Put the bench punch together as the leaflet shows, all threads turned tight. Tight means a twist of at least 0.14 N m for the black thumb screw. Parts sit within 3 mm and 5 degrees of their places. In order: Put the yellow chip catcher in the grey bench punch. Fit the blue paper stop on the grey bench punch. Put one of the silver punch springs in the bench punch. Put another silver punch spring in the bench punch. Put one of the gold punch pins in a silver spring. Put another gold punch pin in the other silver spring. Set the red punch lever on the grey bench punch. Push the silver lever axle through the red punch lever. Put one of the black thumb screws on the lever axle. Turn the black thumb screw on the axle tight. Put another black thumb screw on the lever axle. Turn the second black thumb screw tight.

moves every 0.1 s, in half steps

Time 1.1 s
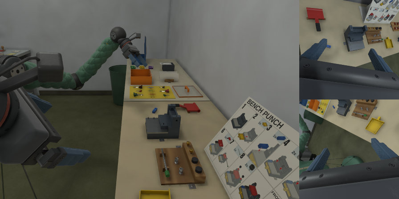C524 R465546322522565573570542443110e392602221 L493566513564567461468478408110e374614575

R496498498 L497496499
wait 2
R499498498e499500503 L498498497e500494500
Re497498502 Le499494498
Re494496502 Le498494497
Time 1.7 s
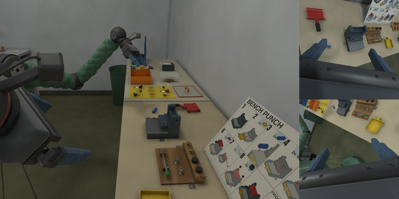C524 R465546322522565573571541443110e391601221 L493566513564567461468478408110e374613575

R496500498e494498502 Le497494495
Re491496501 Le495490496
Re488492500 Le494490494
Re488490500 Le493490493
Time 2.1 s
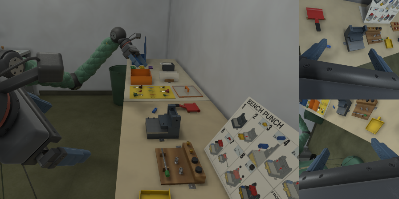C524 R465546322522565573571542443110e388599220 L493566513564567461468478408110e372613574

Re487490502 Le493490493
Re486488500 Le490488492
Re484486501 Le489486491
Re481484500 L496498498e488486489
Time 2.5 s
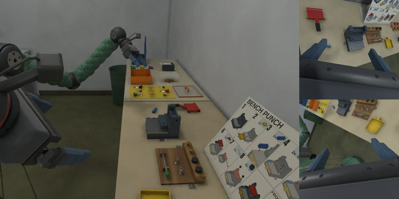C524 R465546322522565573570542442110e385596220 L493566513564567461468478408110e370611571

Re481484500 Le488486489
R496500498e481482500 Le488484489
Re481482500 Le488482489
Re481480500 Le488480489
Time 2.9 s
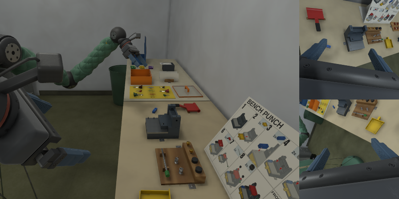C524 R465547322522565573571542443110e380591219 L493567513564567461468478408110e366609569

Re482480502 Le487482487
Re482480502 Le487480487
Re481478503 Le487478487
Re479476502 Le485476488
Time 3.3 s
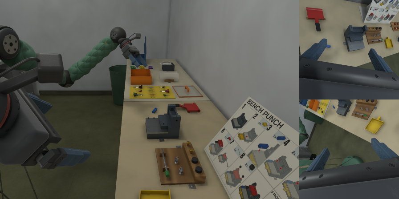C524 R465547322522565573571541443110e374587219 L493567513564567461468478408110e362605566

Re482476502 Le487478487
Re482478502 Le487478487
Re483478504 Le487476487
Re483476504 Le487474487
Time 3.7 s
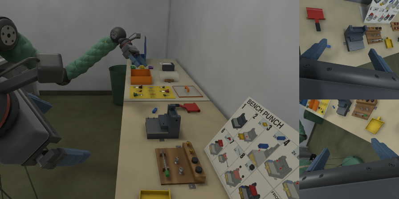C524 R465547322522565573571542443110e370581219 L493567513564567461468478408110e358601563

Re483476504 Le487476487
Re483474504 Le487474487
Re483474504 L497496499e487474487
Re484474505 Le488474486
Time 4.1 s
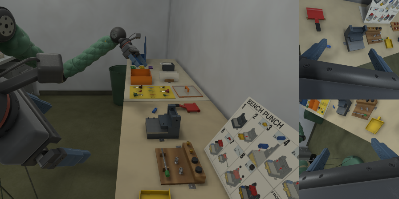C524 R465547322522565573571542443110e365575219 L493566513564567461468478408110e354596560

Re484476505 Le490474488
Re486474504 Le490474488
R499496498e487474506 Le490474488
Re490478507 Le492476488
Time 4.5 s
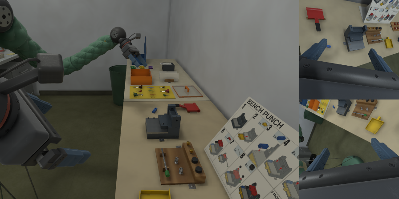C524 R465547322522565573570542443110e360569219 L493566513564567461468478408110e350592557

Re492482505 Le495478492
Re493486504 Le497482492
Re496488505 Le498484494
Re498490504 L497494499e499486496
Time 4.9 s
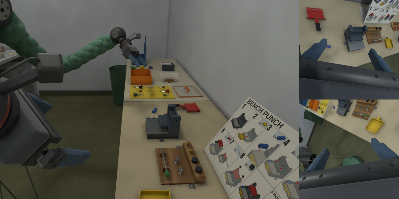C524 R465547322522565573570542442110e358565220 L493567513564567461468478408110e348588555

Le502488496
hold
hold
R497496499e505498504 Le506494501
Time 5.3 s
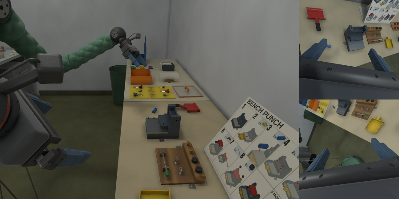C524 R465547322522565573570542442110e357564220 L493567513564567461468478408110e347587554

hold
hold
hold
hold
hold
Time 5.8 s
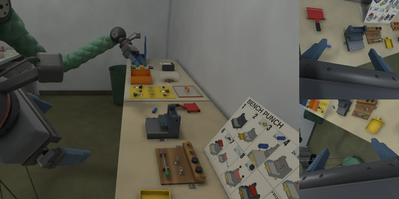C524 R465547322522565573570542442110e357563220 L493566513564567461468478408110e347586554

B503506505
B508519514
B514532523
L503506512 B517539529
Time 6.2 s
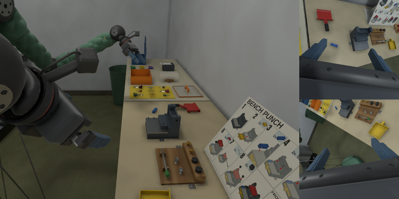C524 R473547336518564574573542446110e368563228 L492566528565567465472478406110e345586562

B517539529
B515533525
B509519515
hold
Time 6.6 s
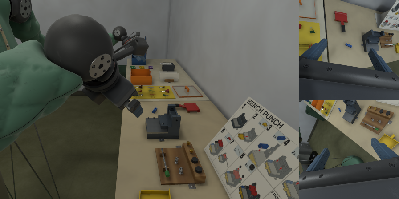C524 R484547359513565575576541450110e385563243 L492568551567567468478477405110e341586575

hold
hold
hold
hold
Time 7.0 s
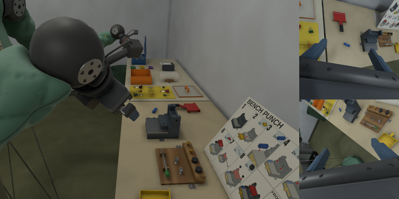C524 R483547356514564575576542451110e386563244 L490566548567567469478478405110e341586575

hold
hold
hold
hold
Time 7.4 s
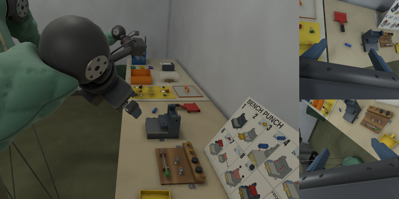C524 R483546357514565575576541450110e386563244 L491566550567567468478478405110e341586575

hold
R504510499498490497495 L504512492499490503495
R512522504495480492487 L513530487500482507489
R517532503492472488500 L520546480499472513500
